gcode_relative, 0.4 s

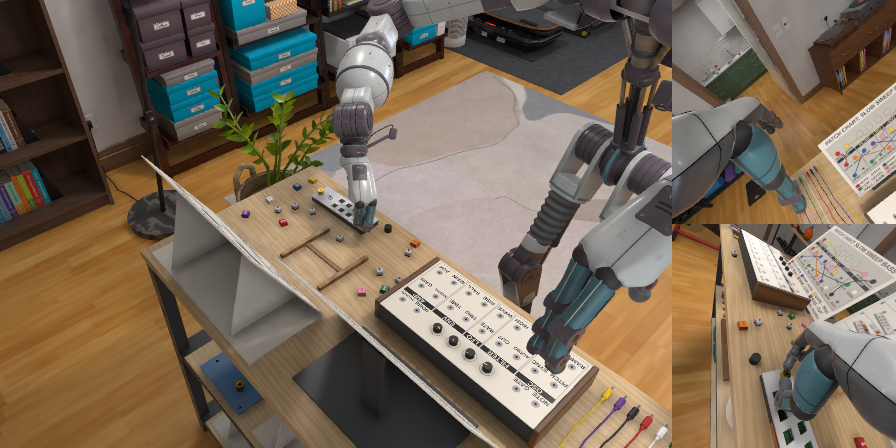R 596 -198 23, 1 -1 -100, 47 88 -1, 5, tips 24 40 133, 27 77 135, 9 55 84. L 771 487 483, 0 0 -100, -100 0 0, 119, tips 22 14 152, 30 -130 154, 6 -130 154. Base. Camera 1186 669 936, -38 -65 -66, -86 52 -1

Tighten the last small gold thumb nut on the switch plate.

T1 G91 G1 X-0.2 Y1.5 Z0.3 A0.0 B0.6 C34.3 S6.1
T1 M100 (thumb) 0.1 -1.5 0.0
T1 M100 (index) -0.9 0.2 0.7
T1 M100 (middle) 0.0 -0.2 7.0
